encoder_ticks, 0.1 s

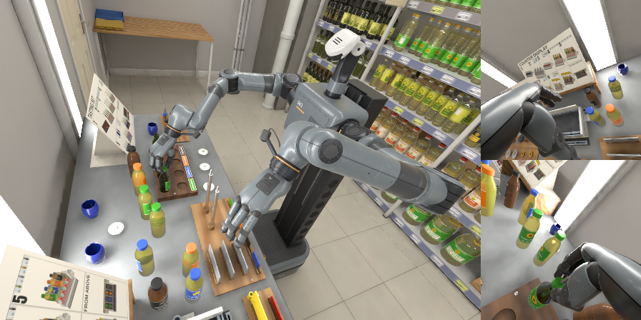R joints 72 47 -75 88 65 -47 34, 693 -57 153, 0 2 -100, 87 50 1, 16, tips 17 29 123, 25 62 125, 6 62 124, -14 43 56. L joints 66 99 -46 99 -99 79 -135, 559 377 372, 0 0 -100, -91 -42 0, 96, tips 17 13 122, 29 -106 123, 6 -107 125, -18 -107 121. Torso joints 681. Base. Camera 763 644 815, -38 -67 -64, -92 36 17
2872,2587,1192,3051,2789,1508,2438,16,17,29,123,25,62,125,6,62,124,-14,43,56,2798,3175,1529,3170,921,2944,506,96,17,13,122,29,-106,123,6,-107,125,-18,-107,121,681,0,0,2048

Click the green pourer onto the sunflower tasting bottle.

2875,2590,1195,3055,2793,1504,2437,2,20,47,117,24,51,121,6,53,121,-13,42,57,2798,3176,1529,3170,922,2943,507,96,17,13,122,29,-106,123,6,-107,125,-18,-107,121,681,0,0,2048
